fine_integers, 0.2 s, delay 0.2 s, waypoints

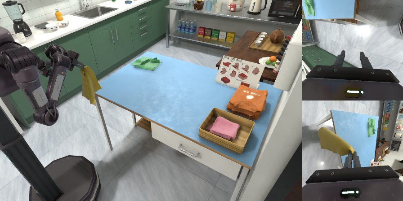R 411 -109 1137, 67 0 -74, 74 1 67, 4. L 394 237 975, 57 0 -82, -82 0 -57, 47. Base. Camera -196 -1137 1739, 60 49 -63, 60 -80 -6
41128,-10943,113678,17878,18022,6911,439,39405,23671,97479,-18752,18688,-5920,4690,0,0,0

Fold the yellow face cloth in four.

41195,-10957,114182,17941,18063,6880,157,39346,23592,97970,-18739,18692,-5938,4690,0,-7,0
